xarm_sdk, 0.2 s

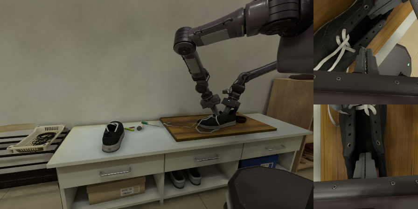R 491 8 484, -5 43 -90, 100 10 0, 0. L 449 99 520, -10 -55 -83, -65 -59 47, 2. Base. Camera -331 704 808, 94 -25 -25, -25 -97 2
right.set_servo_cartesian([490.6, 7.8, 484.5, -179.7, -25.9, 95.6])
right.set_gripper_position(0)
left.set_servo_cartesian([449.2, 99.4, 519.9, 150.4, -17.3, -38.2])
left.set_gripper_position(14)
base.move(0.0, 0.0, 0.0)

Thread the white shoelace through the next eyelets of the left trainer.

right.set_servo_cartesian([490.1, 7.4, 483.2, -179.8, -25.9, 95.6])
right.set_gripper_position(39)
left.set_servo_cartesian([447.2, 99.3, 516.2, 153.3, -25.1, -37.5])
left.set_gripper_position(24)
base.move(0.0, 0.1, 0.0)
